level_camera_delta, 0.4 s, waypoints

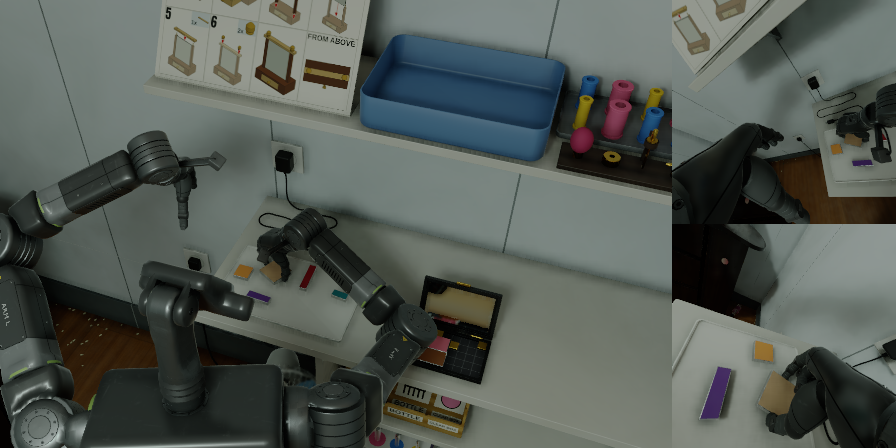R -153 1236 1156, 0 100 1, -68 -1 74, 35, tips 15 11 124, 15 77 125, 6 44 67, -10 40 60, -21 39 54. L -297 932 1047, 0 100 0, 4 0 -100, 96, tips 15 12 123, 21 -106 124, 4 -106 125, -13 -107 122, -28 -104 102. Camera 1255, 0 69 73, 100 1 0

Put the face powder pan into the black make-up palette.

R506486497499500500486t501509499i501492499m500500497r500501497l500501498 L500500501
